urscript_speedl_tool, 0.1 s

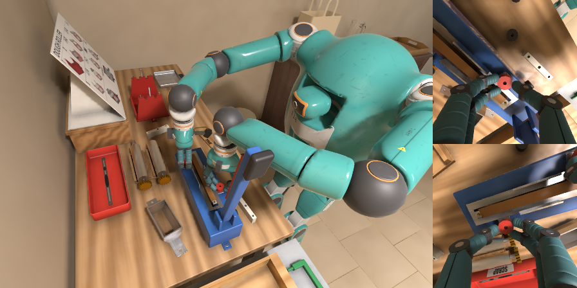R -65 554 521, 0 100 1, 15 1 -99, 19, tips 0 -19 146, 12 19 147, -12 15 146. L 50 553 425, 0 100 -1, 93 0 -37, 19, tips 0 20 145, 12 -18 147, -12 -14 147. Base. Camera 654, 5 67 74, 100 -7 0

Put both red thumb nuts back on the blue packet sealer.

speedl(in_tool([0.001, 0.004, -0.006, 0.00, -0.02, -1.81]), a=5) # right
rq_move(206) # right
set_thumb([0.000, -0.015, 0.002]) # right
set_index([0.000, 0.012, 0.001]) # right
set_middle([0.000, 0.000, 0.000]) # right
speedl(in_tool([0.001, 0.005, -0.004, 0.03, 0.01, -1.78]), a=5) # left
rq_move(207) # left
set_thumb([0.000, 0.012, 0.000]) # left
set_index([0.000, -0.011, -0.004]) # left
set_middle([0.000, -0.015, -0.003]) # left
set_base([0.000, 0.000, 0.00])
